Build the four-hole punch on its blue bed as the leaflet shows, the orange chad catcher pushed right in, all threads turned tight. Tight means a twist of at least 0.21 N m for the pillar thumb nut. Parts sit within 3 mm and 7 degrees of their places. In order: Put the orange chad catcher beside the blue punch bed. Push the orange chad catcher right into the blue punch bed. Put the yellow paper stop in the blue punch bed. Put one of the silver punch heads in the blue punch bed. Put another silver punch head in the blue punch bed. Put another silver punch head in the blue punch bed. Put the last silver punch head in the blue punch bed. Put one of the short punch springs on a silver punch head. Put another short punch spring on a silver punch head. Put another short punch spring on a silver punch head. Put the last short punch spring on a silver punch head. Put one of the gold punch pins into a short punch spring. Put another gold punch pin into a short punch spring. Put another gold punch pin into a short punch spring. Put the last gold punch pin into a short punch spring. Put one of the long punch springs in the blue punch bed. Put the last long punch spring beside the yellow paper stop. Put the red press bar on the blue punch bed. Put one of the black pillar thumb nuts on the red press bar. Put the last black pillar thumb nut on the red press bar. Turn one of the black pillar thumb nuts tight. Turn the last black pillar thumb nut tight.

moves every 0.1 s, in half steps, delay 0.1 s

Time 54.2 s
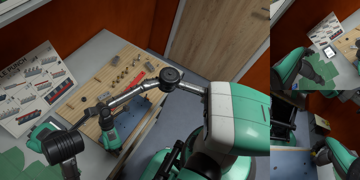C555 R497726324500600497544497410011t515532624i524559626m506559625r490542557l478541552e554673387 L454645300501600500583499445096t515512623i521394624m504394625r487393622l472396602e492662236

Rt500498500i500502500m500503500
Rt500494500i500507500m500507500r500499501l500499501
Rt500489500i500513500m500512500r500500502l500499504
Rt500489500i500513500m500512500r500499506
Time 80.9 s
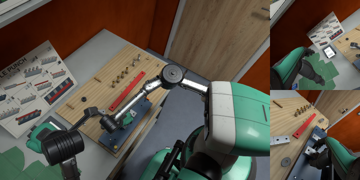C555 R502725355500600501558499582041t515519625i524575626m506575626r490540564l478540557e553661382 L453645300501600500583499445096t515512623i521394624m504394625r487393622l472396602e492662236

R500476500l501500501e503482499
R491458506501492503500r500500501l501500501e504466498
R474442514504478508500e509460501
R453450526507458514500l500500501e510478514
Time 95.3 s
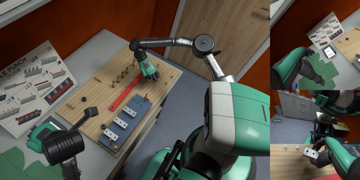C555 R544711422531594514544499410025t515526624i525565626m507566625r490541558l479540552e594651422 L454645300501600500583499445096t515512623i521394624m504394625r487393622l472396602e492662236

R451456422500572500500e512504508
R454458421500574500500e523508513
R454458421500574500500t503521493r500502499l500501499e533510515
R454464421499574502500e533518520
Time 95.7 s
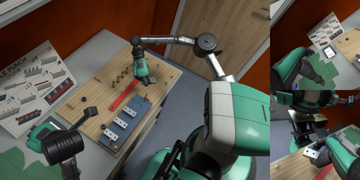C555 R535702406535594498496500400025t515526624i525565626m507566625r490542556l478541552e596650422 L453645300501600500583499444096t515512623i521394624m504394625r487393622l472396602e492662236

R453464420499574502500e535514516
R460496430499566502500e533510512
R471548447499550502500e524520511
R482588469499530502500e511526509
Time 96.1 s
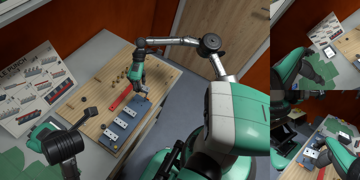C555 R526699391530594483451500413025t515526624i525565626m507566625r490543556l478542551e602652425 L454645300501600500583499445096t515512623i521394624m504394625r487393622l472396602e492662237

R492598487499514502500
R497584498
R500560500
R501532498
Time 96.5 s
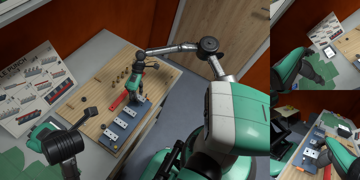C555 R524718388528594480443499418025t515526624i525565626m507566625r490543556l478542551e603659427 L453645300501600500583499445096t515512623i521394624m504394625r487393622l472396602e492662236

Rt504521494
hold
hold
hold
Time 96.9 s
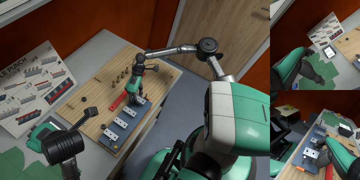C555 R524720388528594480443499418025t516526624i525565626m507566625r490543556l478542551e603660427 L454645300501600500583499445096t515512623i521394624m504394625r487393622l472396602e492662236

R499504502498502499500
R496508502499504497500
R497510501499504497500
R500508500
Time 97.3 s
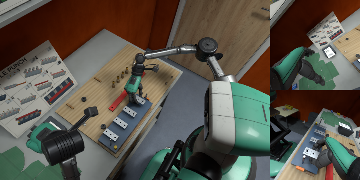C555 R524721388529594479442500419025t516526624i525565626m507566625r490543556l478542551e603661427 L454645300501600500583499445096t515512623i521394624m504394625r487393622l472396602e492662236

R500508500
R500510500
R500514500
R500516500e494498498
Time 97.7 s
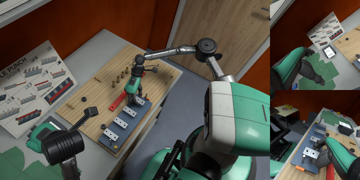C555 R524723388529593479442500419025t516526624i525565626m507566625r490543556l478542551e602661427 L454645300501600500583499445096t515512623i521394624m504394625r487393622l472396602e492662236

R500510500e498496499
hold
hold
R503500499t501516496i498491497m499493497
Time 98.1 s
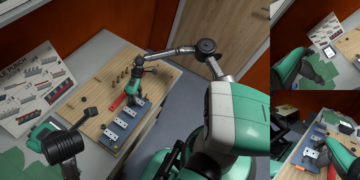C555 R524725388529593479442500419025t517526624i525565626m507566625r490543556l478542551e602661427 L453645300501600500583499445096t515512623i521394624m504394625r487393622l472396602e492662236

Rt500506499i499497499m500497499
Rt500499500i500501500m500501500
R500500500t501499500i501502500
Rt501499500i500502500m500502500
Rt501498500i500502500m500502500
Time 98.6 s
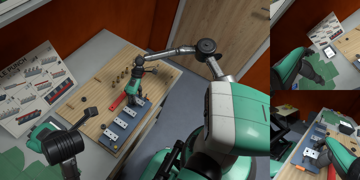C555 R524725388529593479441500419029t516523624i525567626m507567625r490543556l478542551e602661427 L454645300501600500583499445096t515512623i521394624m504394625r487393622l472396602e492662236

Rt500495500i500507500m500506500r500499501l500499501
Rt499494500i500508500m500506500r500499502l500500503
Rt499497500i499505500m500505500r500498506l500499504
Rr500499504l501498506
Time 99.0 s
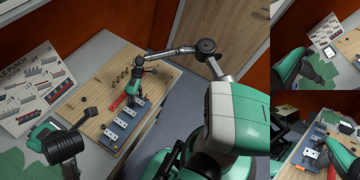C555 R524725388529593479442500419040t516518624i524574626m507573625r490542557l478542553e602661427 L453645300501600500583499445096t515512623i521394624m504394625r487393622l472396602e492662236

R500496500t499501500r500497504
R500484500r500498503l500500502
R500468500r500499503l500500502
R502442501
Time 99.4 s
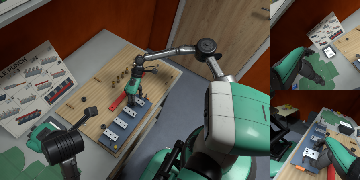C555 R524722388529593479441500419041t515519624i524575626m507575625r490539563l478540558e602661427 L453645300501600500583499445096t515512623i521394624m504394625r487393622l472396602e492662236

R504422508r500501502l501499502
R517426536502500504500e529474503
R534446568504498508500e549478506
R548480597508498510500
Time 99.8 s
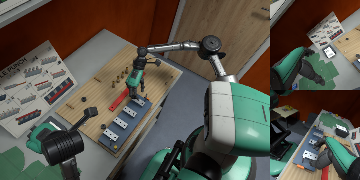C555 R526710392527594480441499419041t515519624i524575626m507575625r490540565l479539560e605657427 L453645300501600500583499445096t515512623i521394624m504394625r487393622l472396602e492662236

R553508611509498511500r500500501
R556524617508500513500
R556526617508500513500e559516506
R556524614510498514500
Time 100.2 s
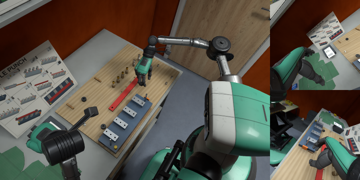C555 R536711415518597485442499419041t515519624i524575626m507575625r490540566l479539560e618659429 L454645300501600500583499445096t515512623i521394624m504394625r487393622l472396602e492662236

R556524614511498512500
R556526617509498511500
R556524617509500511500
R555524616510500514500e516508501
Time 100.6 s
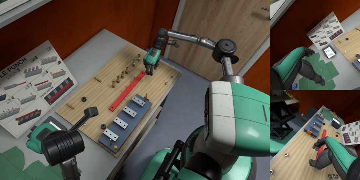C555 R549717441509599492443499418041t515519624i524575626m507575625r490540566l479539560e629664429 L454645300501600500583499445096t515512623i521394624m504394625r487393622l472396602e492662236

R555526612510498514500
R547534599509498511500
R537542578507498507500
R520542545505500503500
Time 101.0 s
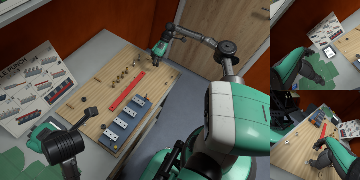C555 R559724461500600498444499417041t515519624i524575626m507575625r490540566l479539560e629666429 L454645300501600500583499445096t515512623i521394624m504394625r487393622l472396602e492662236

R508534517
R501520503
hold
hold
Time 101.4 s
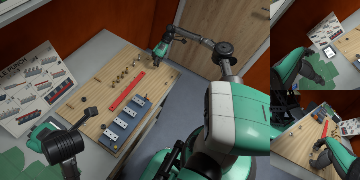C555 R560729464500600499443499418041t515519624i524575626m507575625r490540566l479539560e628668429 L453645300501600500583499445096t515512623i521394624m504394625r487393622l472396602e492662236

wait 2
Rt500503500i500496500m499498500
Rt500505500i500494500m499495500
Rt500505500i500494500
Rt500504500i500494500m500496500
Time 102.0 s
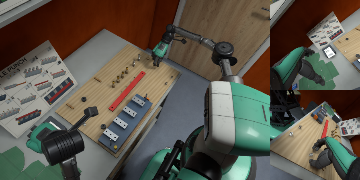C555 R560729464500600499443499418033t515522624i524570626m506571625r490540566l479539560e628668429 L454645300501600500583499445096t515512623i521394624m504394625r487393622l472396602e492662236

Rt500504500m500496500
Rt500502500m500499500
Rt500509498i500495499m500496499r500501498l500500498
Rt500502500i500499500m500499500r500501500l500500499
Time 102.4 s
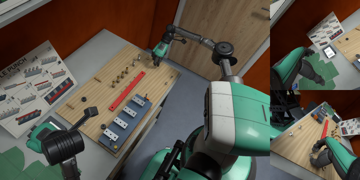C555 R560729464500600499443499418025t515526624i524565626m506568625r490540566l479539560e628668429 L454645300501600500583499445096t515512623i521394624m504394625r487393622l472396602e492662236

R501500498t500506499i500498499m500497499r500500499l500500499
R501508498t500497501i500503500m500500501r500500501l500500501
R498516499
R498520499
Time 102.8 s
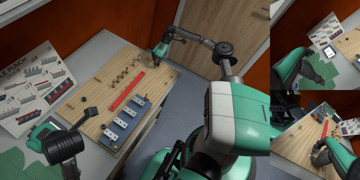C555 R560730463500600499443499418020t515530624i524564625m506566625r490540566l479539559e628668429 L454645300501600500583499445096t515512623i521394624m504394625r487393622l472396602e492662236

R500520500t500499500
hold
R500504500
hold
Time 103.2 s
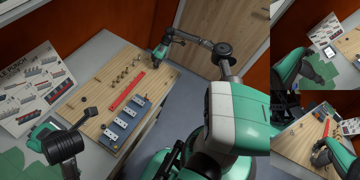C555 R560733463500600499443499418023t515528624i524566625m506566625r490540566l478539560e628669430 L453645300501600500583499445096t515512623i521394624m504394625r487393622l472396602e492662236

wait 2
Rt500503500i500498500m500497500
Rt500505500i500496500m500495500
Ri500496500m500495500
Rt500504500i500496500m500494500
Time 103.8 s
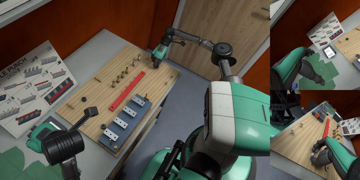C555 R560733463500600499443499417016t515531624i524563625m506562626r490540566l478539560e628669430 L454645300501600500583499445096t515512623i521394624m504394625r487393622l472396602e492662236

Rt500504500i500496500m500495500
Rt500504500i500496500m500494500
Rt500504500i500495500m500494500
Ri500495500m500494500
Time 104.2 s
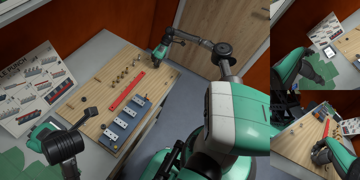C555 R560733463500600499443499418006t515536625i524558626m506555626r490540566l478539560e628669430 L454645300501600500583499445096t515512623i521394624m504394625r487393622l472396602e492662236

Rt500503499i500499500m500499499
Rt500507498i499499499m500499498r500500497l500500498
R500498500l501500497
R500486500t501508498i499496499m500496499r500500497
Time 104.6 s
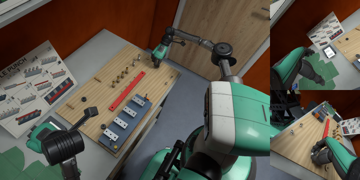C555 R560733463500600499443499418004t515537624i524558626m506555625r490540564l479539558e628669430 L454645300501600500583499445096t515512623i521394624m504394625r487393622l472396602e492662236

R500468500i499495499r500500497l501501497
R501440498e508478498
R501416498e509472497
R500392500r500501498l500501498e504468498
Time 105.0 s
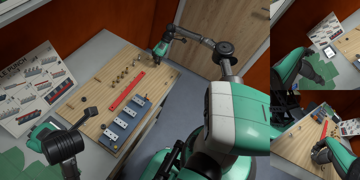C555 R560725463500600499444499417004t515537625i524558626m506554626r490540561l479540555e628667429 L453645300501600500583499445096t515512623i521394624m504394625r487393622l472396602e492662236

R497384493e502468497
R485396466
R472420431
R462458402
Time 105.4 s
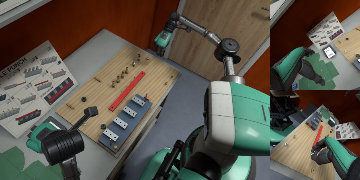C555 R557704459500600499444499417004t515537625i524558626m506554626r490541559l479541553e630661429 L453645300501600500583499445096t515512623i521394624m504394625r487393622l472396602e492662237

R455488388
R452504381e516498494
R450506380e506496499
R450506380e496492499
